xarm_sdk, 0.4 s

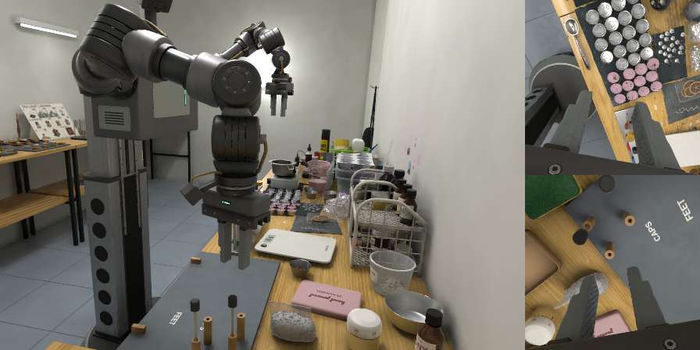R 588 -525 177, 0 1 -100, -96 27 0, 30. L 401 349 371, 0 0 -100, 92 -40 0, 40. Base. Camera 803 -1037 461, -31 92 -24, 95 32 4
right.set_servo_cartesian([588.1, -524.5, 177.1, 180.0, 0.5, -105.6])
right.set_gripper_position(228)
left.set_servo_cartesian([401.0, 348.8, 370.8, -179.8, 0.0, 66.4])
left.set_gripper_position(309)
base.move(0.0, 0.0, 0.0)

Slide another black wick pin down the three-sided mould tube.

right.set_servo_cartesian([603.6, -568.4, 164.1, 180.0, 0.0, -105.6])
left.set_servo_cartesian([401.2, 349.3, 370.5, -179.8, 0.0, 66.4])
